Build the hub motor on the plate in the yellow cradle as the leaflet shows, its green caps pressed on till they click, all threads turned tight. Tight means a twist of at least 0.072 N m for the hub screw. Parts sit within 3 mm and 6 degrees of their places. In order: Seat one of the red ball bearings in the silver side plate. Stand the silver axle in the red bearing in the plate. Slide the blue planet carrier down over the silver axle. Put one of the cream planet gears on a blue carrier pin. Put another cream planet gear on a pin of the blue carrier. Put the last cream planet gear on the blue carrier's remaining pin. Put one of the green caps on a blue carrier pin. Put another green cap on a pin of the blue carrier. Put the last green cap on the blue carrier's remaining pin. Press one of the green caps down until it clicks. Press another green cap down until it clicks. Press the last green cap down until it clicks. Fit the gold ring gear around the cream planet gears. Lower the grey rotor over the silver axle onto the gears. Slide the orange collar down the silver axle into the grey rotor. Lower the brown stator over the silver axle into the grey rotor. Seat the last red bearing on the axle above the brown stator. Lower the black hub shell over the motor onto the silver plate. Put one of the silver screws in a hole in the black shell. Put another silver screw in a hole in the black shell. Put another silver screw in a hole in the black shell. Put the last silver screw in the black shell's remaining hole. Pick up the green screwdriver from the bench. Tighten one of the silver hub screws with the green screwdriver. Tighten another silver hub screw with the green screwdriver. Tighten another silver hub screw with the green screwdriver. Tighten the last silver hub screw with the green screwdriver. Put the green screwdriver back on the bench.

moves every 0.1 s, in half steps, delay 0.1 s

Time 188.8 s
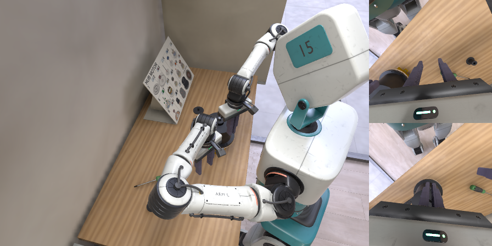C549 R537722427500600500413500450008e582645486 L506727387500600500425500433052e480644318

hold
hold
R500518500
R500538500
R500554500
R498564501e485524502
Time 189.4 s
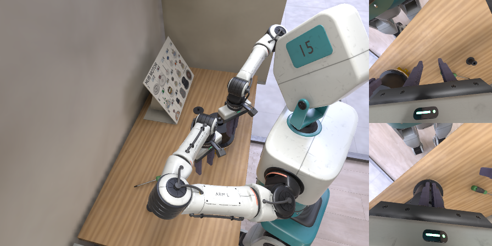C549 R537726427500600500413500450008e581647487 L506727387500600500425500433052e480644318

R497562503e487524503
R496554505e491522504
R499540504
R499524502
R500516500
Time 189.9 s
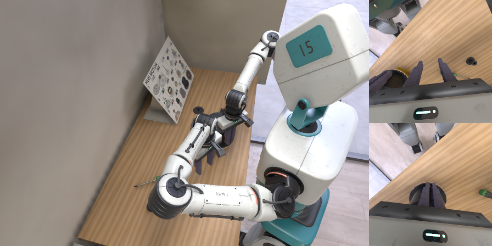C549 R536741428500600500413500450008e578653487 L506727387500600500425500433052e480644318

R500512500
R498508499
hold
R500500500
hold
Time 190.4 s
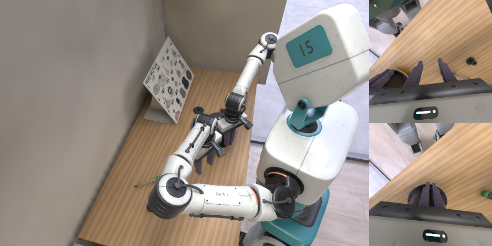C549 R536744428500600500413500450008e577655487 L506727387500600500425500433052e480644318

hold
R500506500
R500512500
R500510500
hold
hold
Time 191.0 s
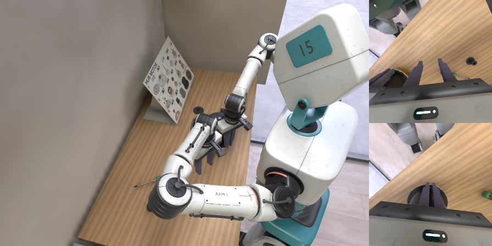C549 R536746428500600500413500450008e577656488 L506727387500600500425500433052e480644318

R500500500500500500510
hold
hold
hold
R503494497
R508482488
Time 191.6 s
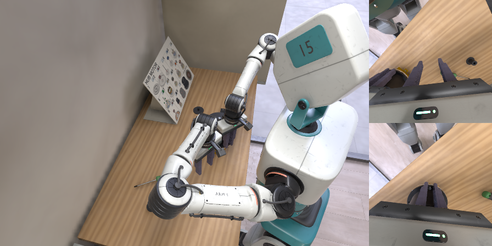C549 R536746428500600500413500450018e577656488 L506727387500600500425500433052e480644318

R513474491
R520470503500502500500
R529474522500506500500
R545482539499510498500
R558490553499514498500
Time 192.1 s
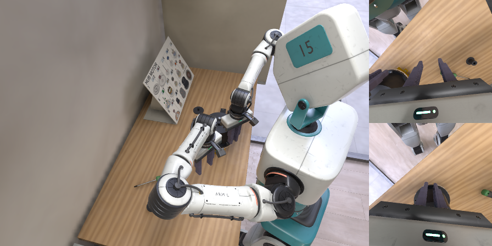C549 R542739430500600500412500453018e581652489 L506727387500600500425500433052e480644318

R568500562500516500500e595502540
R571506567502518501506e605510539
R568506568501522498500e609518532
R558508570501526498500e608524523
R543510570501528498500e596526514
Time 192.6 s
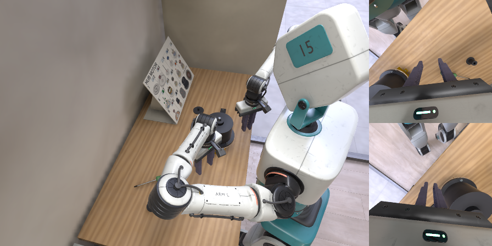C549 R561739448500600499405500470024e609655500 L506727387500600500425500433052e480644318

R525512569501530498500
R503510571502530499500
R486510573502530499500
R468510570502530501500
R452510568500528500500
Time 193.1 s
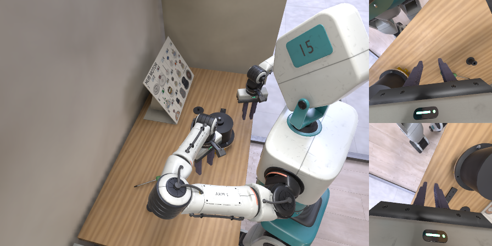C549 R563742467500600500400500498024e628662502 L506727387500600500425500433052e480644318

R436510566500526500500e460494502
R429512563502522501500e448490500
R427516563502518501500
R432522558502516501500
R443526549502512501500
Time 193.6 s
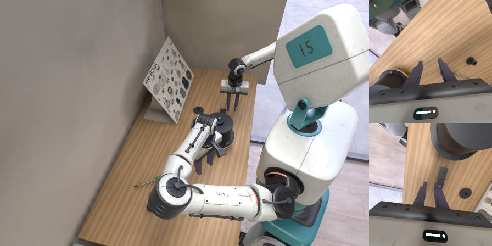C549 R545746485501600499402501520024e618662502 L506727387500600500425500433052e480644318

R459530535501508502500
R476532518501506502500
R489524509
R495510503
hold
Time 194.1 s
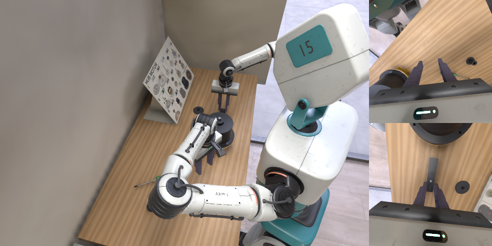C549 R538753492500600500404501526024e609665502 L506727387500600500425500433052e480644318

hold
hold
hold
R500516500
R500532500
R500534500
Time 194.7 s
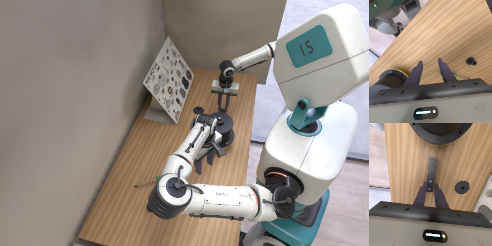C549 R538755492500600500403500526024e609666502 L506727387500600500425500433052e480644318

R500526500
R501514498
R500504500
hold
R500500500500500500476
R500500500
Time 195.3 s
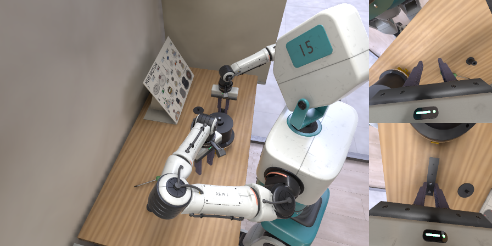C549 R538761492500600500403500526024e608668503 L506727387500600500425500433052e480644318

hold
hold
hold
hold
R500498500
R500484500e502486499
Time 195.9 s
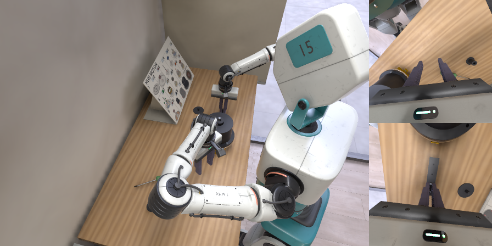C549 R538761492500600500403500526008e608668503 L506727387500600500425500433052e480644318

R500466500
R497446495500494500500
R492432490500484500500
R485426479500476500500
R475426468500468500500
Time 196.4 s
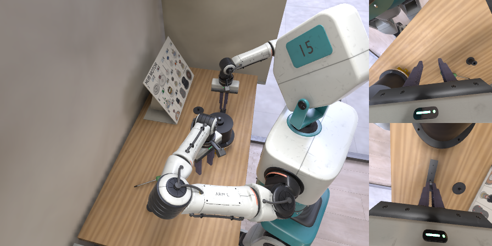C549 R537749491500600500402500521008e609663502 L506727387500600500425500433052e480644318

R470432459501464498500
R465436453501464498500
R460442448498464499500e458466480
R459448445498464499500
R460452443500464500500
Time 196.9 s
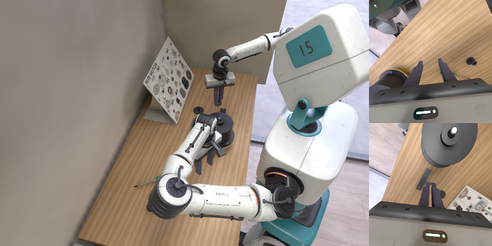C549 R527729478500600500401500484008e600655498 L506727387500600500425500433052e480644318

R457456445499464502500
R462466450500464500500
R468480458500468500500
R479500471500478500500
R490514485500488500500
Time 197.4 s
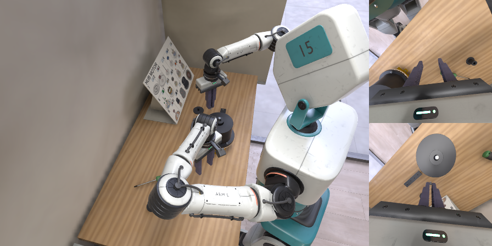C549 R517720465500600500412501453008e588650492 L506727387500600500425500433052e480644318

R495512495
R499504498499498502500
hold
hold
R499518502
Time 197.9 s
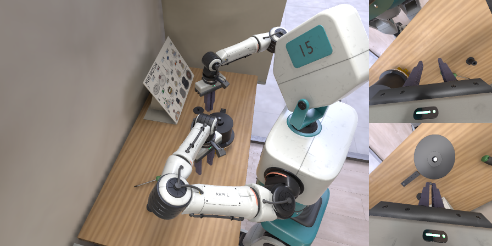C549 R516722463500600500414500449008e586651491 L506727387500600500425500433052e480644318

R499538502
R501556498
R503564497e495520505
R504562495
R504552495
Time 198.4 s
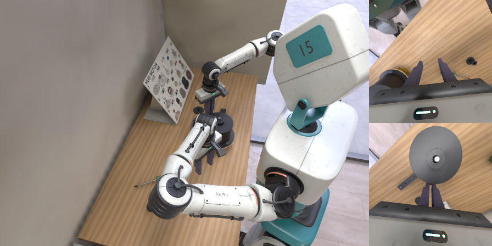C549 R516735463500600500414500450008e585656492 L506727387500600500426500433052e480644318

R503538497
R500526500
R500518500
R500512500
R500506500
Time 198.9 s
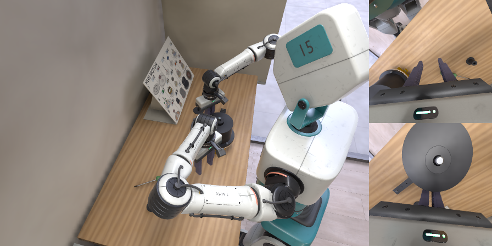C549 R517744462500600500414500450008e583660493 L506727387500600500425500433052e480644318

hold
hold
R500508500
R500512500
R500508500
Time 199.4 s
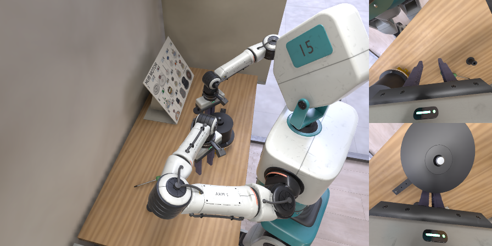C549 R517745462500600500414500450008e583661493 L506727387500600500425500433052e480644318

R500502500
L500500500
hold
R500500500500500500510
hold
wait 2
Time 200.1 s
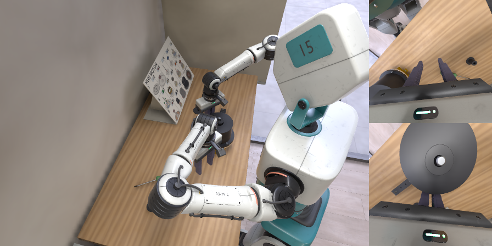C549 R517746462500600500414500450008e583661493 L506727387500600500425500433052e480644318

hold
hold
R499498502
R495488509
R491476518500502500500
R500470523500508500500
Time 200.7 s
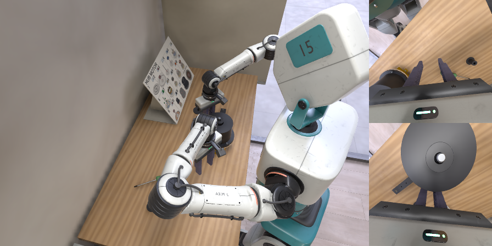C549 R516744464500600500414500450018e583661493 L506727387500600500425500433052e480644318

R513472527500514500506
R526484540500522500500
R537496554500530500500
R542506557500534500500e550498520
R542510559500536500500e549500518
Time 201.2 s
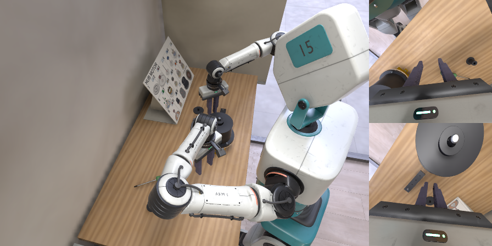C549 R522740475499600500405500468018e592659497 L506727387500600500425500433052e480644318

R540514559501536498500e547508517
R540518559501536498500e546510515
R540522559500536500500e546510513
R539524556500534500500
R536530551500534500500
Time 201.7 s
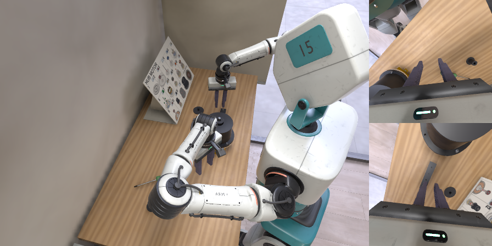C549 R534744491500600500400500503024e605661501 L506727387500600500425500433052e480644318

R532536544500532500500
R521536531500526500500
R510532515500516500500
R502520507502508499500
R499506502
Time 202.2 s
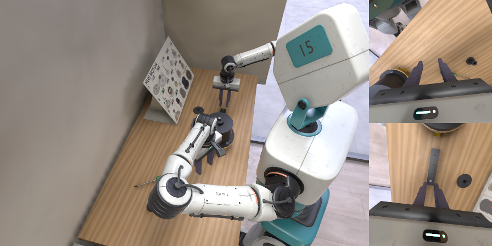C549 R540753500500600500403500526024e612665503 L506727387500600500425500433052e480644318

R500500500500500500500
hold
R500502500
R501516498
R501530498
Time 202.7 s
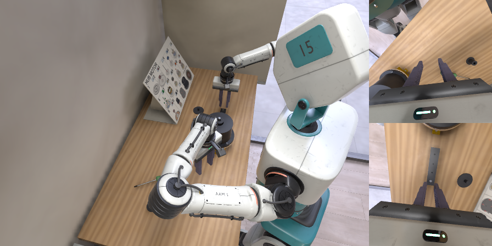C549 R540754500500600500404500526024e612666503 L506727387500600500425500433052e480644318

R500532500
R500526500
R500514500
hold
hold
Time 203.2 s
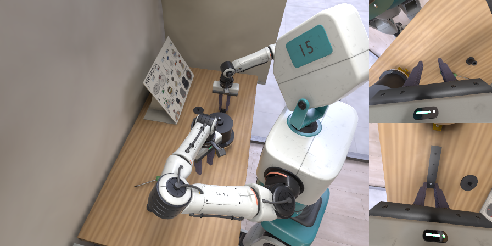C549 R540761500500600500404500526024e611669503 L506727387500600500425500433052e480644318

R500500500500500500476
hold
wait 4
R500498500
R500484500
R501466498
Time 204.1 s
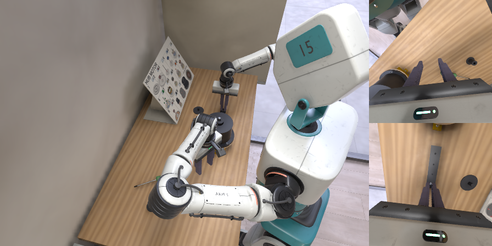C549 R540760500500600500404500526008e611668503 L506727387500600500425500433052e480644318

R502448494500508500500e507476498
R502434486500516500500e509468496
R505424468498524499500e512466495
R505420450498532499500
R508424434500536500500
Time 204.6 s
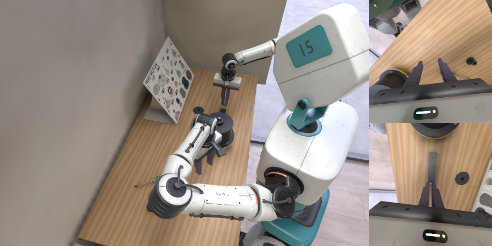C549 R540745496500600500407500537008e614662502 L506727387500600500425500433052e480644318

R508432424501536498500
R511440416499536498500
R509448413498536499500
R511454414498536499500e485460486
R510460418498536499500
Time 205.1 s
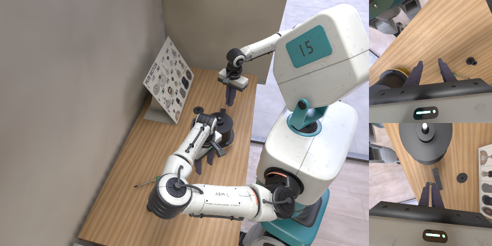C549 R542727475500600501425499566008e613653500 L506727387500600500425500433052e480644318

R507470429498536499500
R506482441498532499500
R504500462498522499500
R503514480500512500500
R502514492
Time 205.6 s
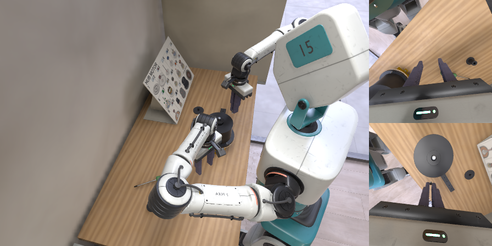C549 R544720457500600500448500585008e608645496 L506727387500600500425500433052e480644318

hold
hold
hold
R498518499
R498538499
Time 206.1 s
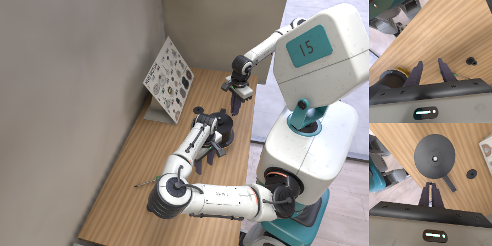C549 R545722456500600500450500587008e607645496 L506727387500600500425500433052e480644318

R498554499
R496564499e486522506
R497562497e484518504
R495552496e483516502
R496538499
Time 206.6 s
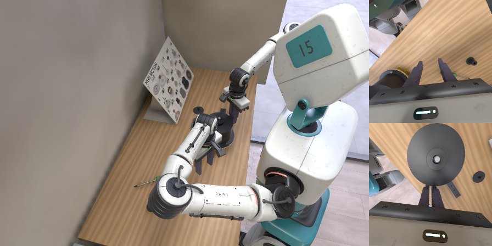C549 R544737455500600500450500586008e603650497 L506727387500600500425500433052e480644318

R498526499
R500518500
R500514500
hold
hold
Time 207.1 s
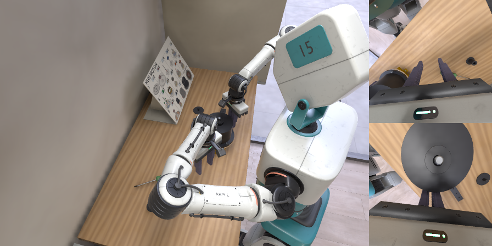C549 R543744455500600500450500586008e601653498 L506727387500600500425500433052e480644318

R500500500
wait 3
R500506500
R500512500
hold
hold
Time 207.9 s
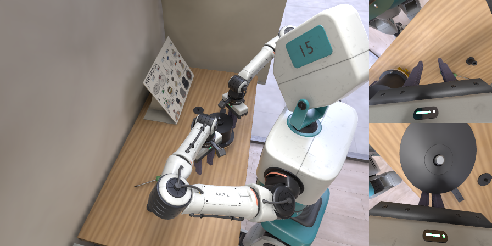C549 R543746455501600500450500586008e600654498 L506727387500600500425500433052e480644318

hold
R500500500499500502510
hold
hold
hold
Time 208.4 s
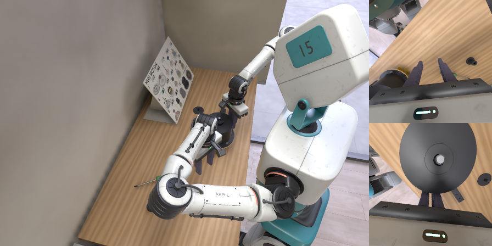C549 R543746455500600500450500586008e601654498 L506727387500600500425500433052e480644318

hold
hold
R503494503 L489504501500496500503
R512480509 L472510505500490500500
R512466518 L456514509500480500500
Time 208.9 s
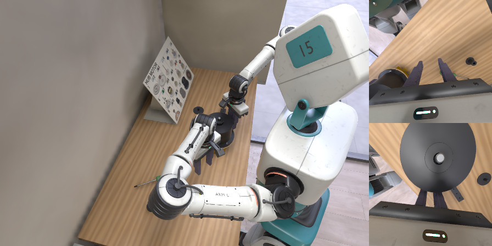C549 R544745456500600500450500586018e601654498 L504728387500600500427500432052e480644318

R500458529 L448516509500470500500e497506497
R487458546 L445518510500464500500
R477462568 L444520509500462500500
R470468585 L444520509500462500500
R467472597e506498500 L445520510499462502500
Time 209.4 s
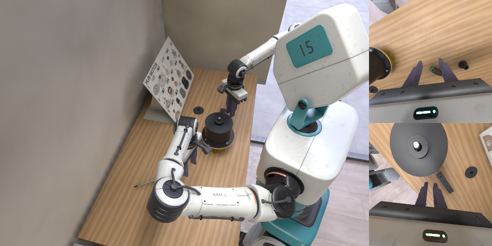C549 R542734469499600500450500586018e609652499 L489733390501600500451500413055e478647318

R466478601 L445522510499462502500
R466480601 L445524510502462501500
R468484593 L445524510502464501500
R472488581 L445524510499464502500e496506515
R476492566 L448528509499462502500e497506520
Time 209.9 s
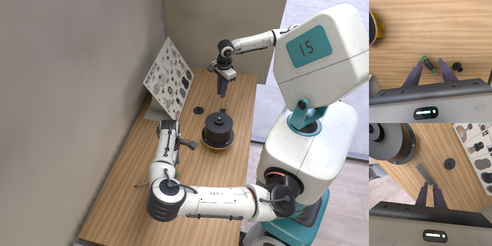C549 R533728496500600499450501587018e609653500 L474739393501600500486500401055e477651320

R482496549 L450530509500462500500e495512517
R490498530 L452534508500462500500
R494498513 L456536509499464502500
L465538507501470502500
L476538504502476501500
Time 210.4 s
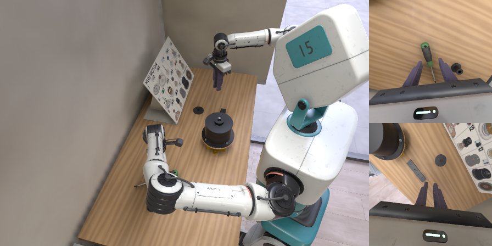C549 R530727505500600499450500586018e605654499 L461749396500600499522499402055e475655326

L487528501500486500500
L496512501
hold
hold
L500500500
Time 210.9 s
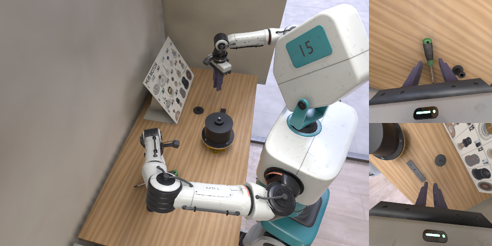C549 R530727505500600500450500586018e605654499 L459753396500600500530499405055e474658328

hold
L498508499
L492520500
L491532502500502500500
L496538501
L498536499
